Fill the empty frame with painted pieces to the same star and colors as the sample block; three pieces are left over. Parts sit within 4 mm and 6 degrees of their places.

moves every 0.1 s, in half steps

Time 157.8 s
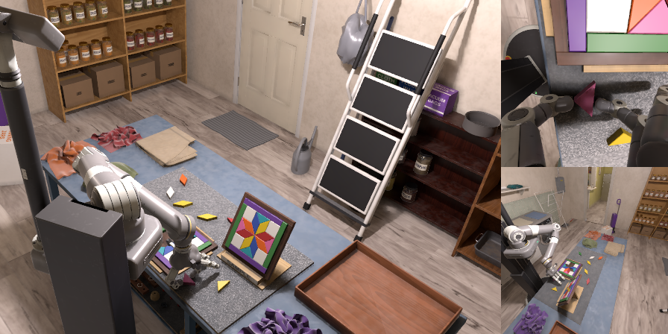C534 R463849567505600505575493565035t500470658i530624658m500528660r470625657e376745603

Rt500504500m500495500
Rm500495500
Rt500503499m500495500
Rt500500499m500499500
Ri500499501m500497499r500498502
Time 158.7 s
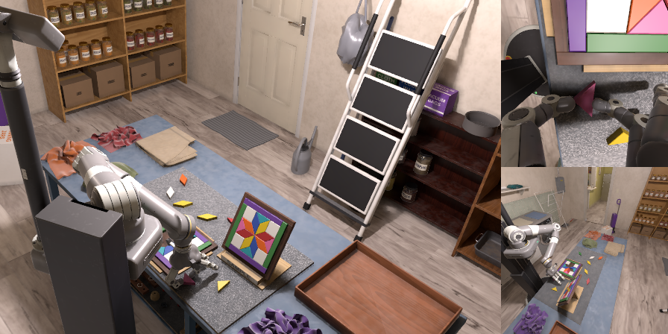C534 R463848567505600505575493566027t500472658i530619662m500523660r470617663e376744604

R500480500i500493505r500496503
R500464500i500496503r500497502
R499454503t500502500r500497502
R493462517500488500500i500498501r500497502
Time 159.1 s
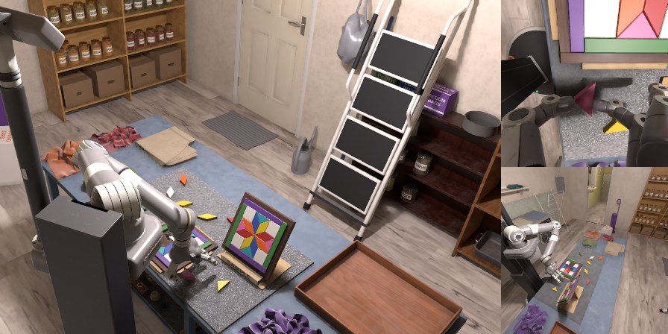C534 R463841567505600505575493565027t500472658i530614666m500523660r470614666e376739605

R483476535498472501500
R472484558498456501500
R465488575500444500500
R461490581500440500500e443480465
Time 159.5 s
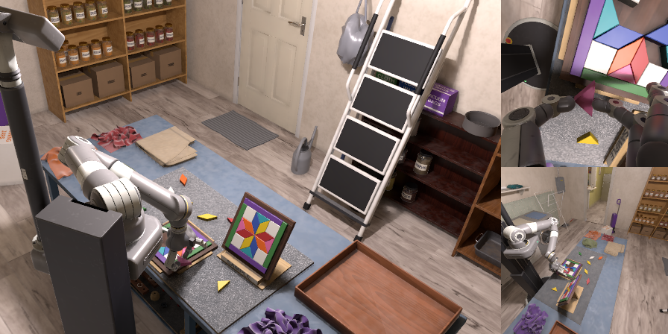C534 R456837582503600506545494589027t500473658i530611667m500522660r470612667e366732601

R463492580500438500500
R462496583500438500500
R462498583500438500500
R462500583502438499500
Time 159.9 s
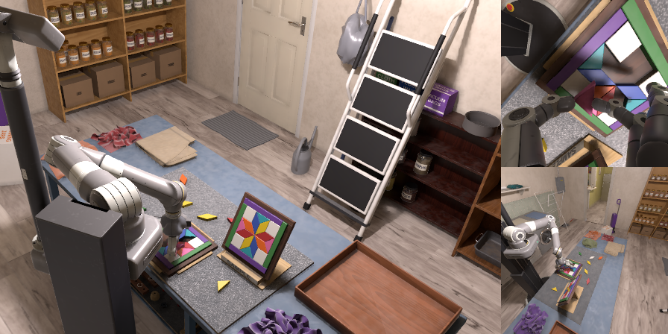C534 R449836598501600506504494600027t500473658i530611667m500522660r470612667e357728595

R461504581502440499500e481494483
R463506580500440500500e485500487
R462508583501440502500e492504493
R465510579503442501500
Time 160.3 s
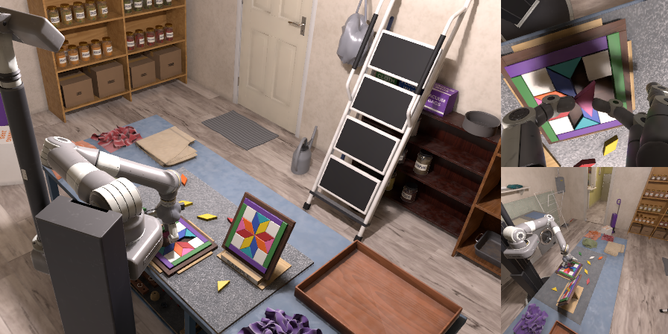C534 R439837619497600505452494588027t500473658i530611667m500522660r470612667e354728592

R467512569502448499500
R477518549500462500500
R486520531500478500500
R495514513502490499500
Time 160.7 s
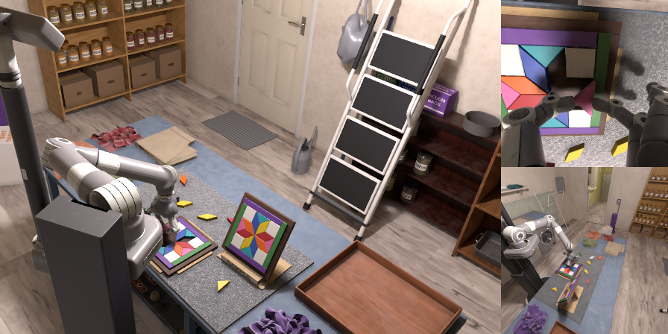C534 R434841628496600504432495573027t500473658i530611667m500522660r470612667e354729592

hold
hold
R500498500501500502500
hold
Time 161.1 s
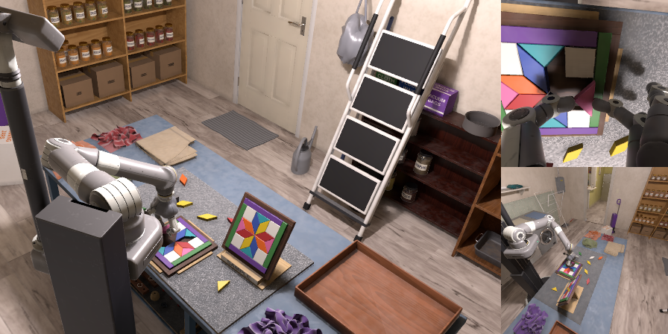C534 R434841629496600505431494572027t500473658i530611667m500522660r470612667e354729592

hold
R502504499
R502506499
R500508500t500501499
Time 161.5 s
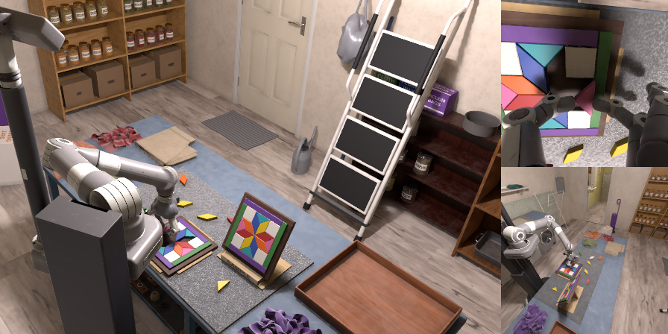C534 R435842629496600505431494572027t500473658i530611667m500522660r470612667e355730592

R500508500i500501499r500501499
R500510500i500502499
R500510500m500498499r500502498
R500510500i500502499
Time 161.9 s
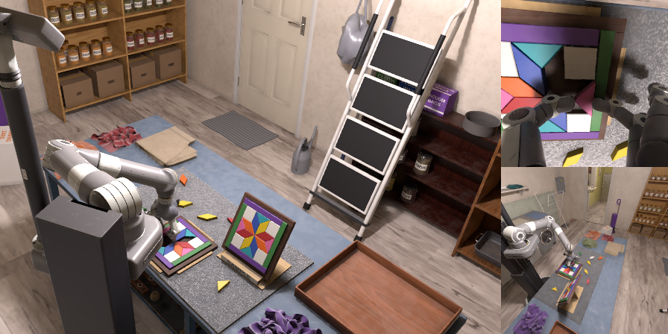C534 R434844629496600505431494572027t500472658i530613666m500522660r470613666e355731592

R497508499i500501499r500502499
R497506499
Ri500501499
Rt500501500
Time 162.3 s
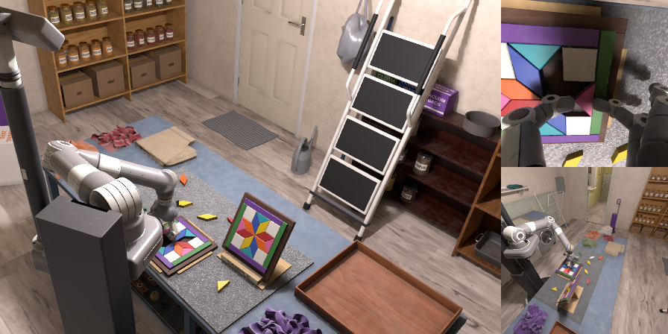C534 R434846629496600505431494572027t500472658i530614665m500522660r470615665e355732592

hold
hold
R500498500m500499500
R500496500t500500499m500500501
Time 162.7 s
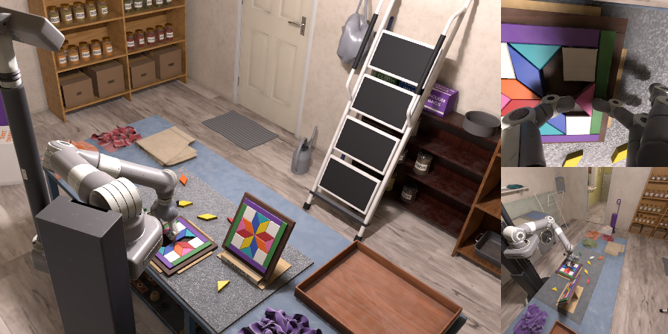C534 R434845629496600505431494572027t500472658i530614665m500522660r470615665e355732592

R500494500t500498500m500502500
R500490500t500497500m500503500e496498497
R500476500t500493500i500502498m500508500r500502498e496492497
R502464499t500493500i500506495m500510500r500506495
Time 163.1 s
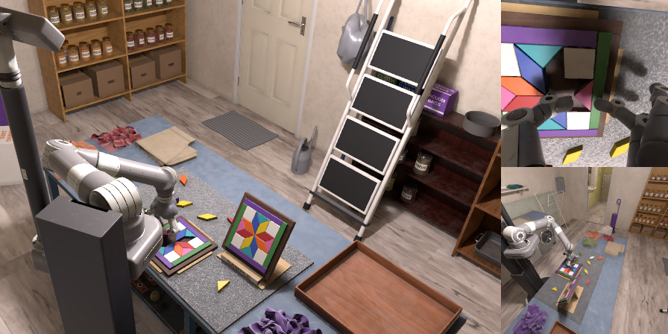C534 R434842629496600505431494572033t500470658i530615665m500526660r470615665e354731592

R500476500i500508494r500508494
R500492500r500507494
Ri500504497r500504496
Ri500502498
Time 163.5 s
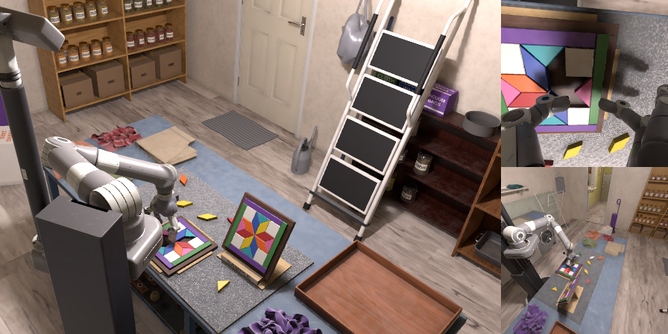C534 R434839629496600505431494572046t500464658i530623658m500533660r470620661e354728592

Rr500503497 B501500500
Rr500503497 B509500500
Ri500501499r500503497 B523500500
Rr500506495 B538500500
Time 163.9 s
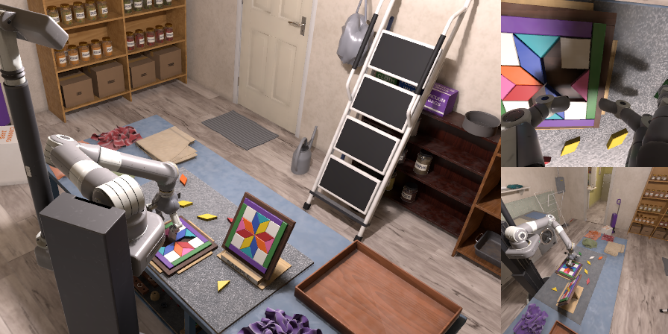C534 R436839635496600505431493572046t500464658i530624657m500533660r470618663e356728596

B547500499
Rr500508493 B550500499
Rr500503497 B546500499
B535500500
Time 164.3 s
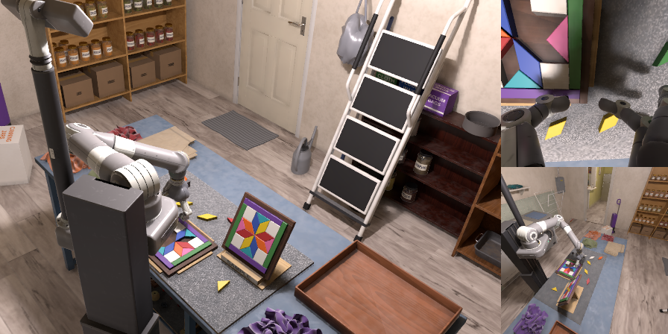C534 R444839655496600505431494572046t500464658i530624657m500533660r470624657e363728616

B521500500
R498498496500500500500
hold
hold
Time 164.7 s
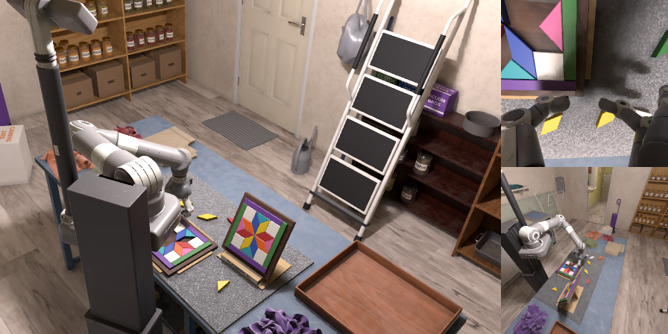C534 R445839658496600505431494572046t500464658i530624657m500533660r470624657e365728621

hold
hold
hold
hold
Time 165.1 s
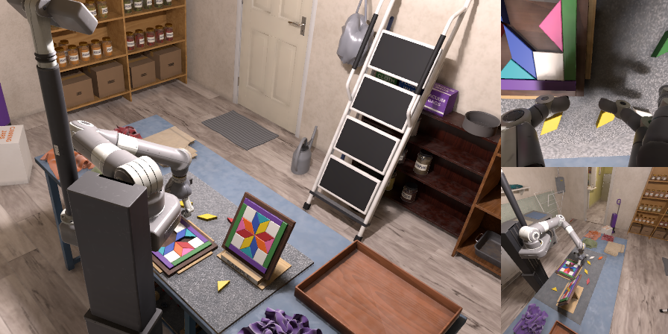C534 R445839658496600505431494572046t500464658i530624657m500533660r470625657e365728621

R499496521500514500500t500499501m500499500
R499492543500530500500t500500501i500497503m500498499r500497503
R496490566500546500500t500502500i500501500m500497500r500501500
R496490584500558500500t500501500i500499501m500498500r500499501e514512511
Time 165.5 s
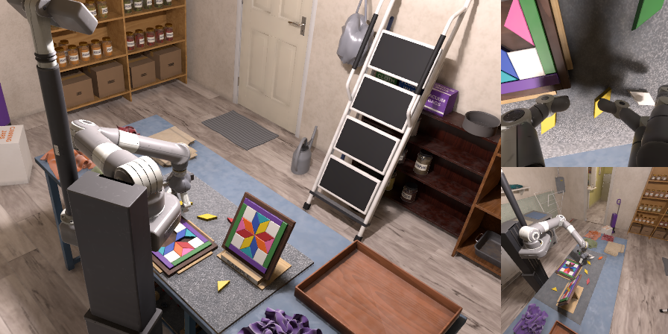C534 R445838667497600505449494586045t500464659i530624658m500532660r470624658e367728623

R497490595500564500500t500501499i500497502m500499500r500498501e516526510
R495492596500566500500t500499500i500500499r500501499
R494496594502566499500t500499500i500502498m500498500r500501499
R494498594503564501500i500503497r500502499e528528516
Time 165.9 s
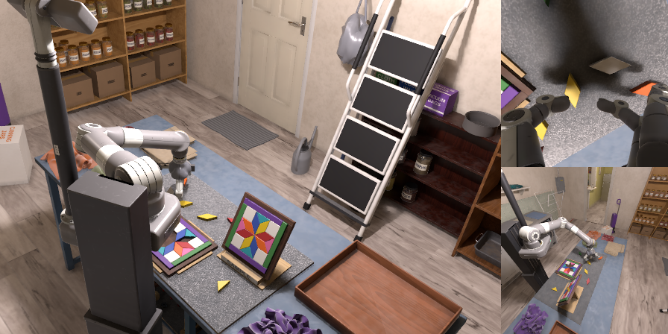C534 R444836691500600505503495600043t500464658i530618662m500530660r470621661e372733626

R495500596503564501500t500501500i500502498r500499500e536534518
R495504596502566499500t500499500i500506494r500504496e544532523
R496508593502564499500t500501500i500506495m500498500r500501499e549528523
R495508591504562500500t500502500i500508493m500501500r500504497e560540527
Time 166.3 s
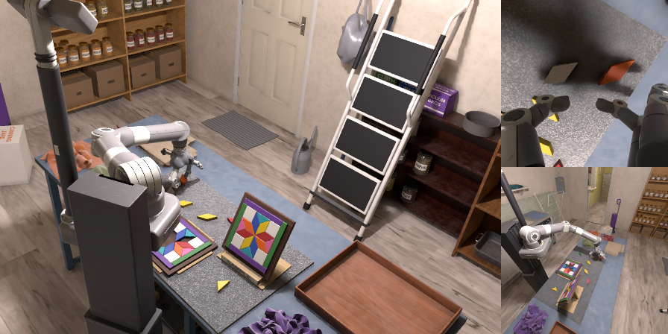C534 R443837712504600504551495586041t500464658i530619662m500529660r470623659e382740632

R496510589504560500500t500501500i500506495m500499500r500501499e569540527
R495514582503556501500i500502498r500497502e577528527
R497524563504542500500t500503499i500504496m500501500r500501499
R499532538505526502500i500502498
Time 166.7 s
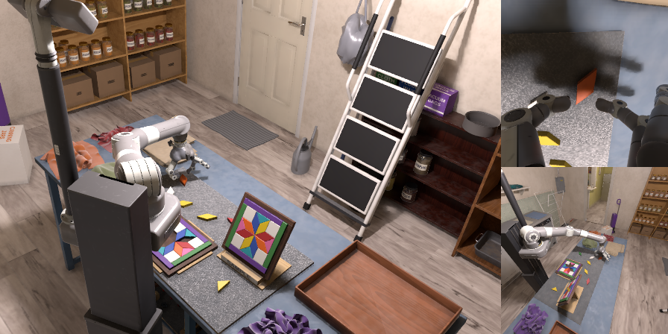C534 R443842727506600502579494561040t500466658i530623658m500529660r470623658e399747637

R498520519t500502500
R498506505503502501500t500501500i500501499
hold
R500500500
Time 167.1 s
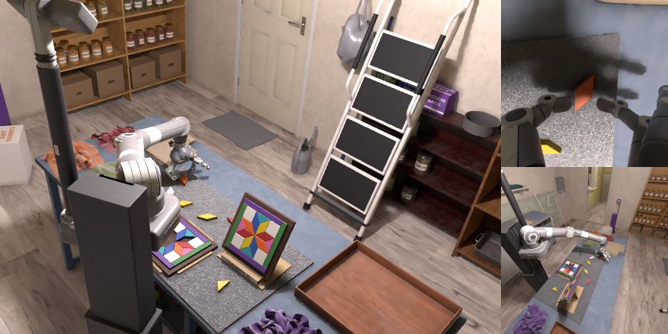C534 R442843729505600503581494559039t500467658i530624657m500530660r470625657e403748638

hold
hold
R500510500
R500522500500502500500
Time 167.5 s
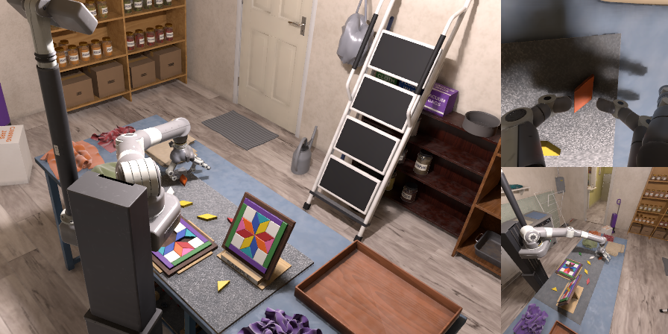C534 R442845729505600503581494558039t500467658i530625657m500530660r470625657e403749638

R502524499
R500518500
R500512500e503494501
R500508500e502490504
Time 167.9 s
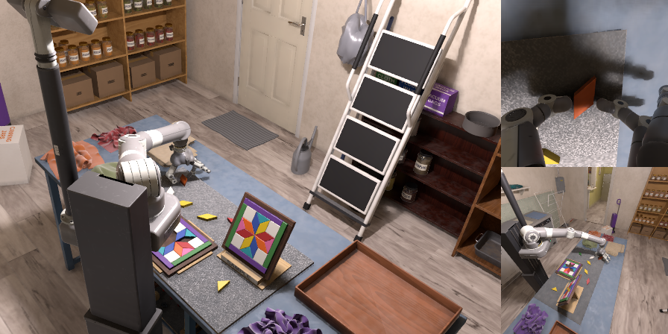C534 R442849729505600503581494558039t500467658i530625657m500530660r470625657e405750638

hold
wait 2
Rt500505500m500495500
hold
Rt500505500m500495500
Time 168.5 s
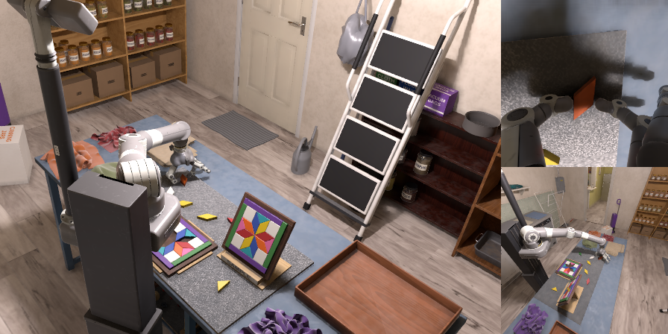C534 R442849729505600503581494558033t500470658i530625657m500527660r470625657e405749639

Rm500495500
Rt500503500m500495500
Rt500503500m500495500
Rt500499499i500499501m500499499r500499501
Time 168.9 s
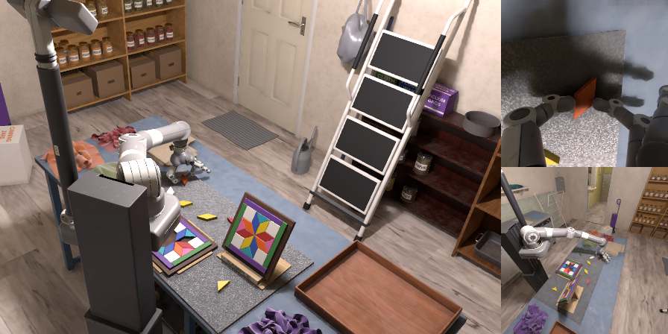C534 R442849729505600503581494558027t500473658i530625657m500523660r470625657e405749639

Rt500500499i500495505m500497498r500494505
R500500500t500502499i500493506m500496498r500493506
R500498500i500493506r500493506
R500492500r500493506
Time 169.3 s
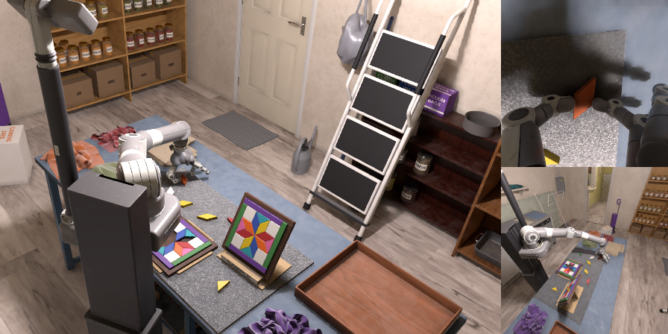C534 R442849729505600503581494558027t500472658i530619662m500523660r470619662e405749639

R500486500i500495503
R500472500r500498501
R502454499i500496502r500501499
R501452488i500497502
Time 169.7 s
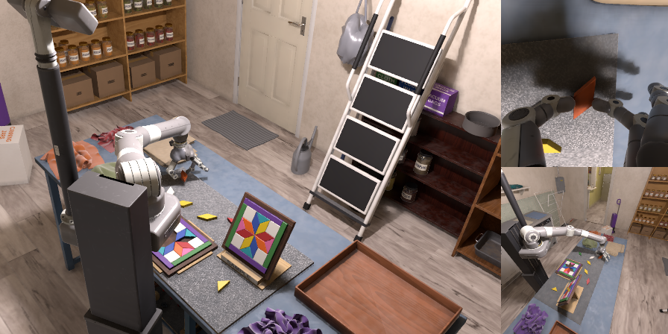C534 R443841729505600504581494558027t500472658i530613666m500522660r470612667e402745639

R500468462500498500500e447486486
R499480438500496500500
R499484416
R500486400497496499500e420484463
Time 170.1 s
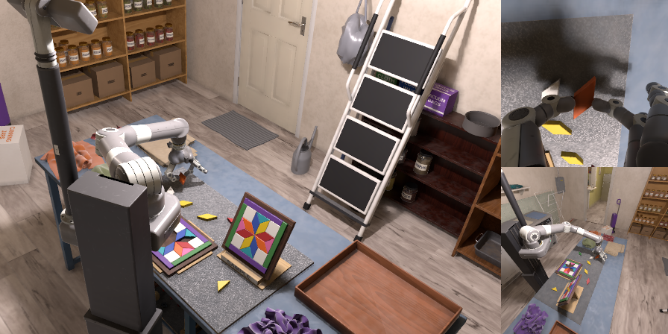C534 R442836713505600505580493560027t500472658i530611667m500522660r470613667e386741633

R501488391497496499500e421482456
R500490385497496499500e427482455
R501492382497496499500e436484455
R502496379496496500500e443484456
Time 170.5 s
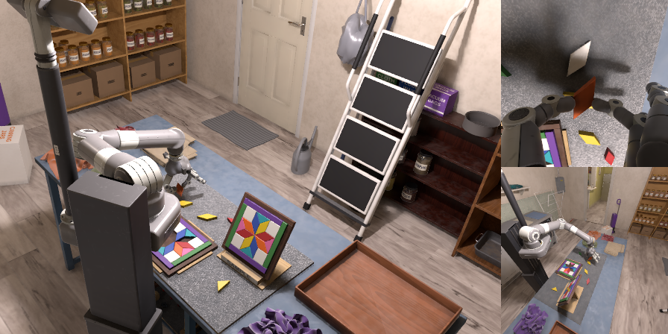C534 R442834687505600506578493562027t500472658i530611667m500522660r470613667e369737623

R501498382496494502500e450488457
R501502382
R502506381497496499500
R501508382497494499500e461496457
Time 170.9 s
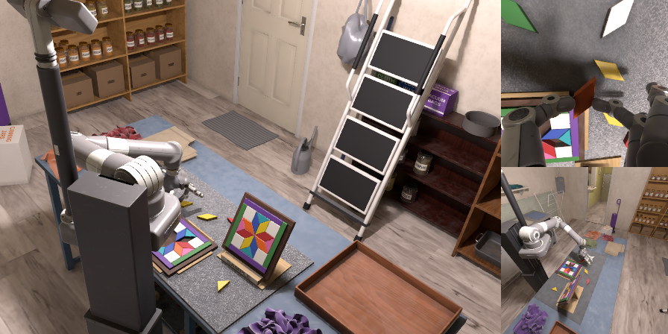C534 R442835661505600506575493566027t500472658i530611667m500522660r470613667e358734613

R500510380e467500458
R501514382496496502500e474504464
R502516390496496502500e476512465
R501518402497496499500
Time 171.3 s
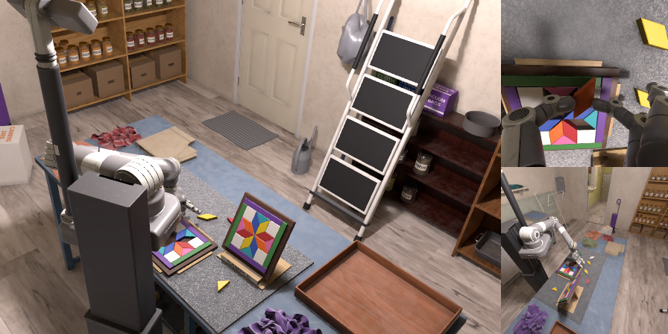C534 R442838635504600505573493568027t500472658i530611667m500522660r470613667e351736603

R499522429
R501522457498498501500
R502514481
hold
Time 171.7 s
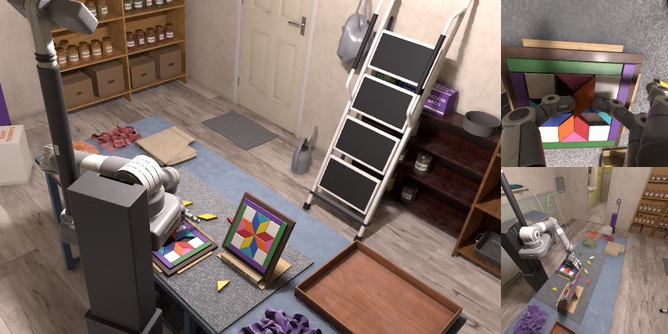C534 R442841627504600505572494569027t500472658i530611667m500522660r470613667e349739599

hold
hold
R503502501
R502504499t500502499i500501500m500497499r500504497
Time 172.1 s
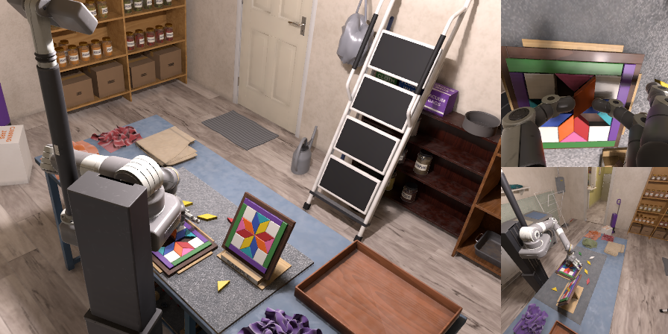C534 R442842627504600504572494569027t500472658i530611667m500522660r470613667e349739600

R502506499i500501499r500505496
R500508500i500501499
R500510500t500501499i500502499
R500510500r500504497
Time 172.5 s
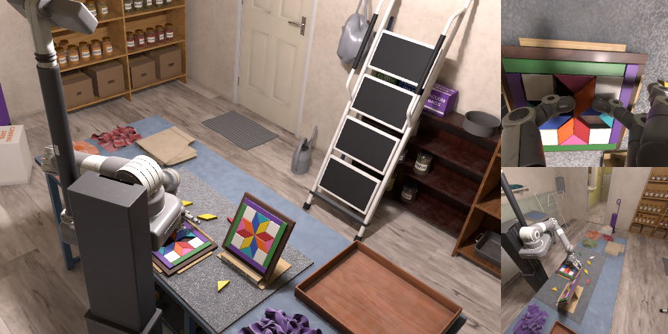C534 R442844627504600504572494569027t500472658i530614666m500522660r470615666e350740600

R501510502500498500500i500502499
R499510503
R499506503500498500500i500501499r500502498
R500502500
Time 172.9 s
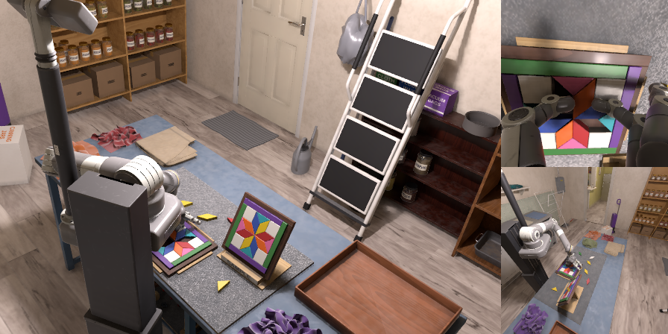C534 R442845627504600504571494570027t500472658i530615665m500522660r470617664e350742600

Rm500498500r500501499
hold
hold
Rt500501500m500499500r500502498
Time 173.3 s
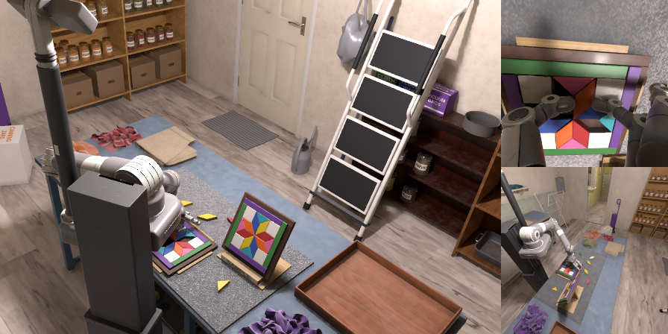C534 R442845627504600504571494570027t500472658i530615665m500522660r470615665e350742600

R500498500t500500501m500500499r500500501
R500494500t500498500m500502499
R500492500t500497500m500503500r500501499
R502486499t500493499i500503498m500509500r500503498
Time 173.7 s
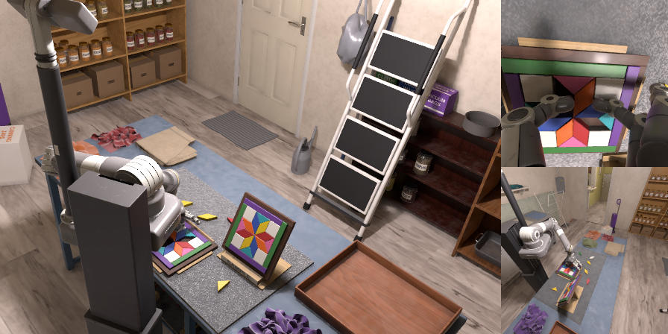C534 R442844627504600504571494570031t500470658i530615665m500524660r470615665e350741600

R504478503t500493500i500506495m500510500r500507495
R518474518500494500500i500507494r500507494e509492518
R535478536500486500500i500506495r500506495
R557484559500478500500t500499500r500504496
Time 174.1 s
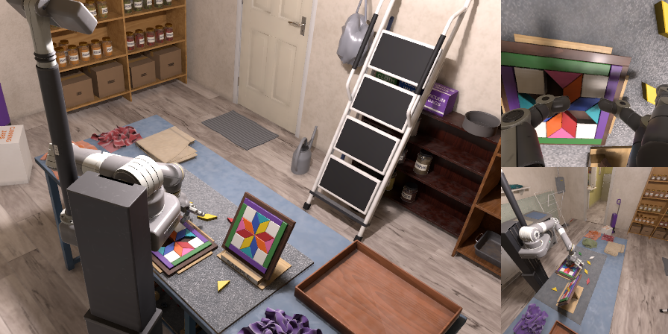C534 R447839633504600505565494575046t500464658i530623658m500533660r470621661e352739605

R577488576500472500500i500502498r500505496
R584494582500470500500i500501499e580512583
R582500582500470500500e581518572
R578506578502472499500e579514562
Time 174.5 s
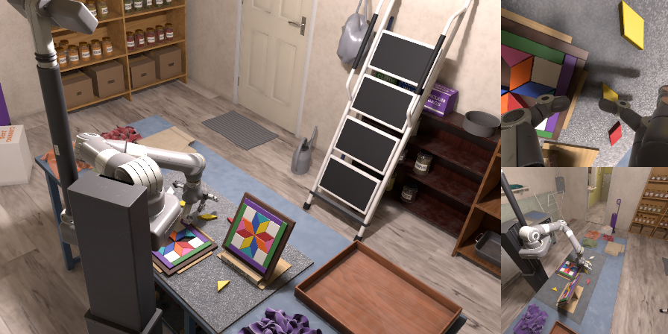C534 R466838651502600505546495589046t500464658i530625657m500533660r470624657e370741623

R572512570502474499500e576514552
R551522551502480499500e555520531
R530530530502490499500e533526513
R511520514504496498500
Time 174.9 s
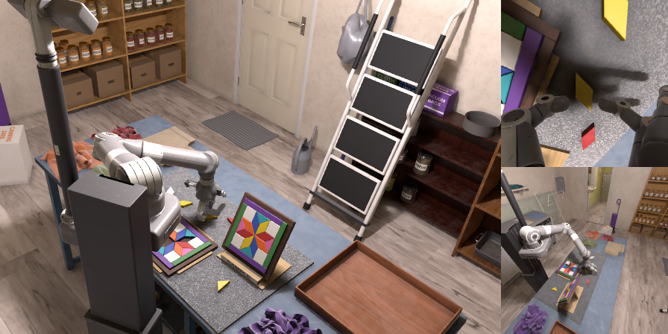C534 R476843661501600505535495594046t500464658i530625657m500533660r470625657e384745631

R502506504
hold
hold
R500512500t500503500m500497500e503500501
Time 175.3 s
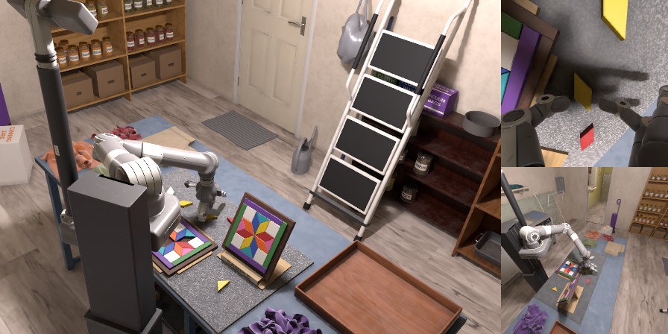C534 R476844661502600506534494594046t500464658i530625657m500533660r470625657e384746631

R499520498t500500501i500498502m500498500r500498501e507494505
R499522498i500495504r500496503e508490507
R500518500t500502500i500499500m500499500r500501500e507494505
R500512500t500503499i500498502m500498500r500499501e504496503
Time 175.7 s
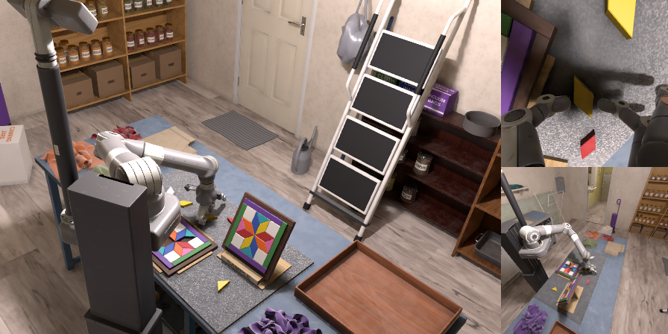C534 R476848661502600506534494594042t500466658i530622659m500531660r470623658e386744632

R500506500i500498502r500497503
Ri500501499r500501500
Rt500501500i500503497r500503498
hold
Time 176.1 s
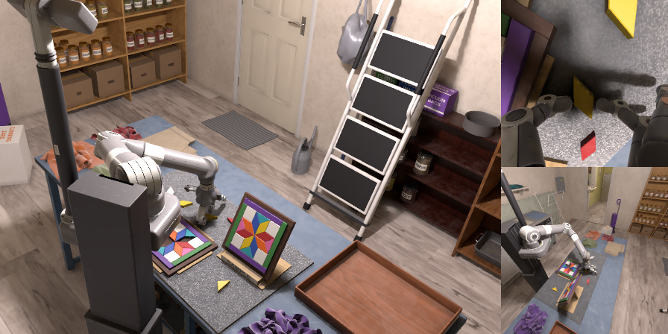C534 R476849661502600506534494594039t500468658i530623658m500530660r470624657e386744632

R500500500
Rt500504500m500496500
Rt500505500m500495500
hold
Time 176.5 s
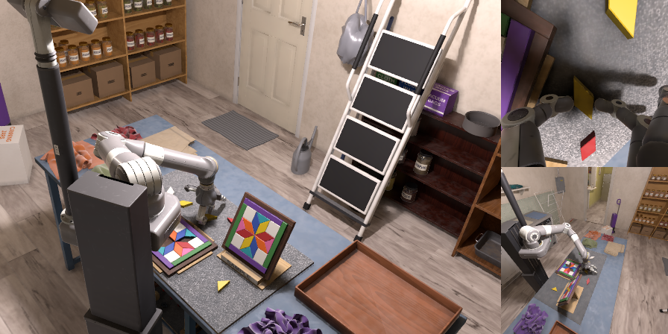C534 R476849661502600506534494594034t500470658i530625657m500527660r470624658e386744632

Rt500504500m500495500
Rm500495500
Rt500503500
Rt500499500m500499500
Rt500500499i500496504m500497499r500499501
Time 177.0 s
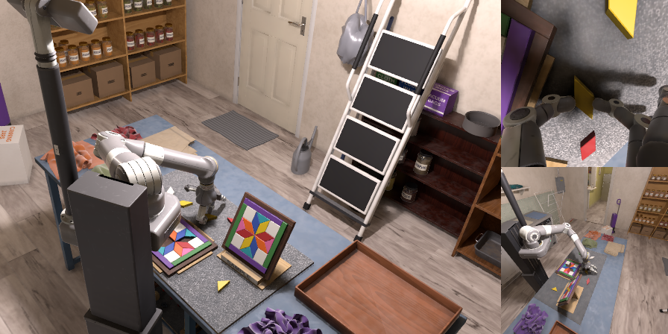C534 R476849661502600506534494594027t500473658i530625657m500523660r470624658e386744632

Ri500494505r500496503
R500498500t500502499i500493506m500496498r500495504
R500496500i500494505r500496503
R500490500i500493505r500494505
